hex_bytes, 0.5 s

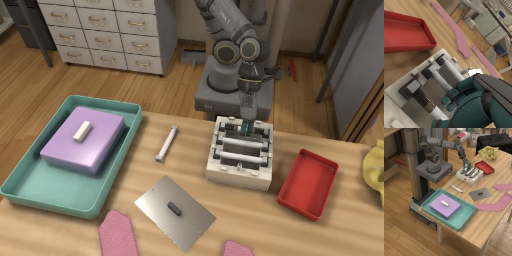R 151 607 534, 2 99 10, -21 10 -97, 25, tips 12 21 105, 18 59 105, 3 58 105. Base. Camera 689, -1 75 66, 100 1 0

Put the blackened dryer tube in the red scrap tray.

7FA7FD815800800800B12800800800800800800800800800800800800
